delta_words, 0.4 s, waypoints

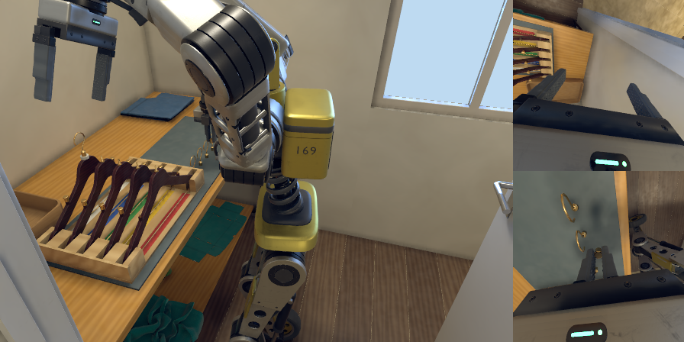R -172 677 1233, 0 100 0, 96 0 -29, 13. L -276 208 524, -22 92 -33, -21 -37 -90, 110. Base. Camera 1166, 0 56 83, 100 0 0

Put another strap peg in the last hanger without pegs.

R left 67 up 60 near 121 tipaway 0 close 13 L right 0 B500500500
